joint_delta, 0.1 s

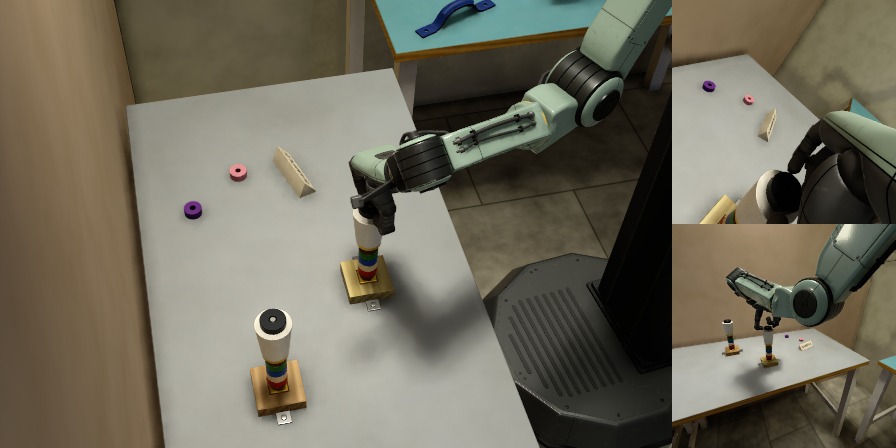R joints -19 25 78 -38 -110 94, 628 59 1008, 0 0 -100, 7 -100 0, 30, tips 22 22 129, 22 90 130, 8 52 84, -14 49 73. Torso joints 832. Camera 1012 1035 2228, -20 -61 -77, -95 30 1

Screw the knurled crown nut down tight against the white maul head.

R500474543496535425499t500501499i500499500m500500505r500500504
